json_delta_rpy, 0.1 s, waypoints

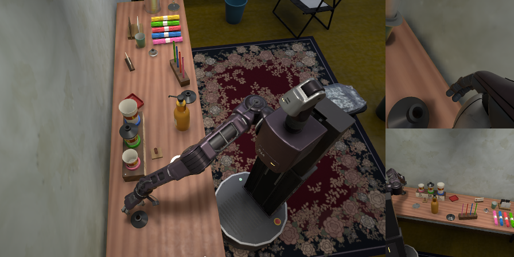R 643 -230 912, 0 0 -100, 99 -15 0, 60, tips 12 3 104, 20 75 105, 5 75 105, -8 34 55, -18 33 50. Base. Camera 631 205 2160, -31 -43 -85, -81 59 -1

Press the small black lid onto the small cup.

{"arm": {"position": {"x": 11.4, "y": 20.3, "z": -13.8}, "rotation": {"roll": 0.0, "pitch": 0.1, "yaw": 1.7}, "thumb": {"thumb_x": 0.0, "thumb_y": -0.2, "thumb_z": 0.0}, "index": {"index_x": 0.0, "index_y": -0.2, "index_z": 0.0}, "middle": {"middle_x": -0.1, "middle_y": -0.1, "middle_z": -0.1}, "ring": {"ring_x": 0.0, "ring_y": -0.1, "ring_z": -0.1}, "little": {"little_x": 0.2, "little_y": 0.0, "little_z": 0.1}}, "base": {"forward": 0.4, "left": 0.1, "turn_left": 0.0}}
